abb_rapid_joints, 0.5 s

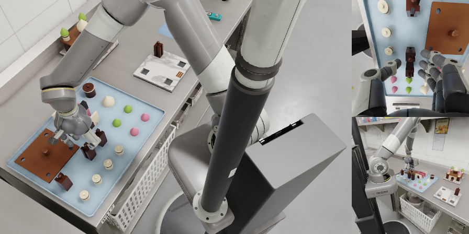R joints -11 41 49 113 -57 54 39, 374 380 125, 0 0 -100, 85 52 0, 45, tips 0 -35 176, 30 33 178, 0 33 178, -30 33 178. Torso joints 890. Base. Camera -227 360 1031, 49 -28 -83, -49 -87 1
MoveAbsJ [-10.7,40.6,49.3,113.4,-57.5,54.2,39.4], vmax, fine, tool0;
g_MoveTo 45.4;
Set_thumb [0.0,-35.4,176.0];
Set_index [30.3,33.4,178.1];
Set_middle [0.0,33.3,178.5];
Set_ring [-30.3,33.4,178.1];
Set_torso [889.6];
Set_base [0.0,0.0,0.0];

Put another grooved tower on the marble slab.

MoveAbsJ [-12.1,43.3,47.7,113.4,-60.3,52.2,42.1], vmax, fine, tool0;
g_MoveTo 45.2;
Set_thumb [0.0,-35.6,176.0];
Set_index [30.3,33.5,178.0];
Set_middle [0.0,33.3,178.4];
Set_ring [-30.3,33.5,178.0];
Set_base [-0.1,0.0,0.0];
